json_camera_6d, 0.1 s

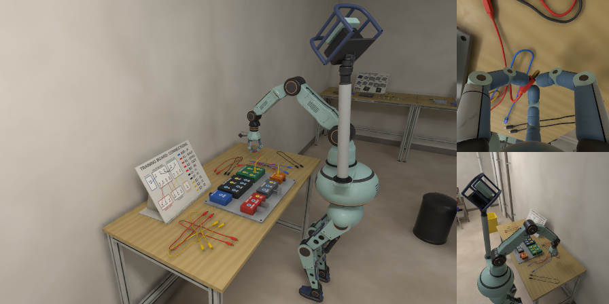R 170 -3 1966, 0 94 34, 52 -29 80, 11, tips 0 -15 133, 11 7 132, -10 7 133. Base. Camera 1661, 0 -92 -39
{"arm": {"position": [0.170, -0.003, 1.966], "rotation": [-0.856, -0.179, 0.485, 0.517, -0.291, 0.805], "gripper": 0.011, "thumb": [0.000, -0.015, 0.133], "index": [0.011, 0.007, 0.132], "middle": [-0.010, 0.007, 0.133]}, "base": [0.000, 0.000, 0.000]}

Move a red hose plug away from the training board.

{"arm": {"position": [0.207, -0.013, 2.010], "rotation": [-0.708, -0.263, 0.655, 0.706, -0.243, 0.665], "gripper": 0.010, "thumb": [0.000, -0.013, 0.132], "index": [0.012, 0.007, 0.132], "middle": [-0.010, 0.006, 0.132]}, "base": [0.000, 0.000, 0.000]}
